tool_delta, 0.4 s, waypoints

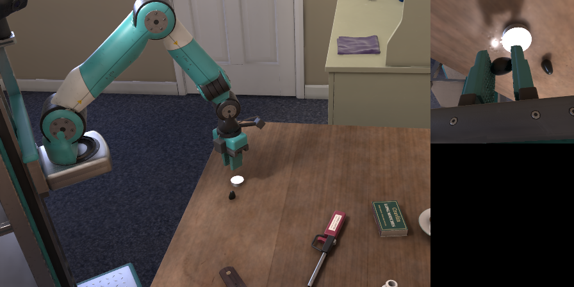R -41 843 1191, 0 100 0, 63 0 -78, 22. Camera 1659, -6 54 84, 99 11 0

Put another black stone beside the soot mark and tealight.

R551480537500500500479
